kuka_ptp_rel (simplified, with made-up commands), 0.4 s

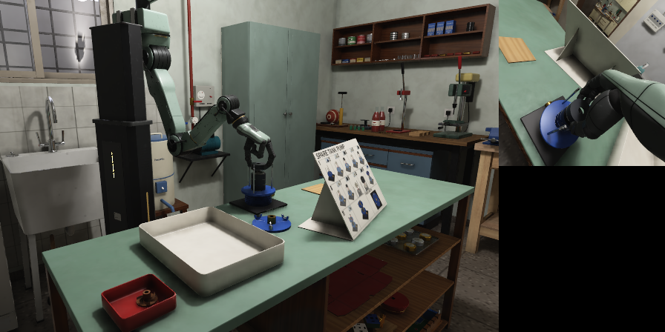R joints 94 16 113 8 -94 -11, 86 -555 176, 0 0 -100, 17 -99 0, 51, tips 20 20 148, 31 90 150, 8 90 150, -14 52 67. Torso joints 682. Base. Camera -1015 -1227 457, 82 53 -22, 55 -84 0

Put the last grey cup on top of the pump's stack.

PTP_REL {A1 -0.01, A2 -0.38, A3 -0.44, A4 -0.02, A5 0.82, A6 -0.11}
GRIP(36.2)
